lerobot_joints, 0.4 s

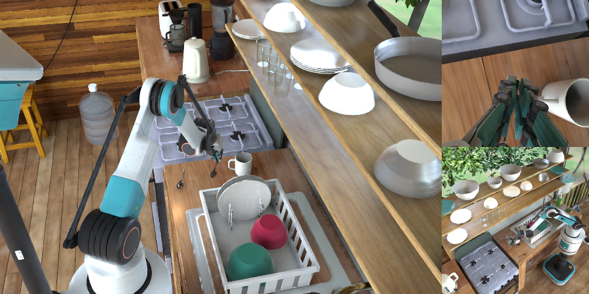R joints 33 57 146 -4 63 -6, 679 -434 94, 35 -30 -89, -46 -88 12, 7. Torso joints 316. Camera -783 -115 1334, 76 -17 -62, -22 -98 0
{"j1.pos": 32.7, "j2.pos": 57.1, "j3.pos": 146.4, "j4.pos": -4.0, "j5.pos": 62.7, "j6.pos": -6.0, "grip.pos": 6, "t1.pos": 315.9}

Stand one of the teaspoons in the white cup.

{"j1.pos": 30.3, "j2.pos": 54.2, "j3.pos": 149.5, "j4.pos": -19.6, "j5.pos": 53.7, "j6.pos": 12.8, "grip.pos": 0, "t1.pos": 315.8}
